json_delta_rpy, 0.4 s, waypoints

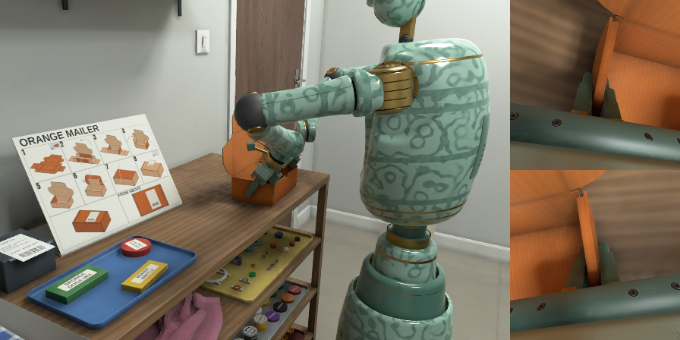R 492 -110 25, 52 1 -85, 6 -100 3, 13. L 475 109 37, 55 2 -83, 4 -100 1, 9. Base. Camera -98 1323 535, 40 -87 -30, -90 -43 3

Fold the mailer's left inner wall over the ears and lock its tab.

{"right": {"position": {"x": 1.0, "y": -1.0, "z": -5.8}, "rotation": {"roll": -0.1, "pitch": -0.9, "yaw": -0.2}}, "left": {"position": {"x": 1.6, "y": 1.9, "z": -7.9}, "rotation": {"roll": -0.5, "pitch": 0.4, "yaw": 0.6}, "grip": 0.05}, "base": {"forward": 0.1, "left": 0.0, "turn_left": 0.0}}
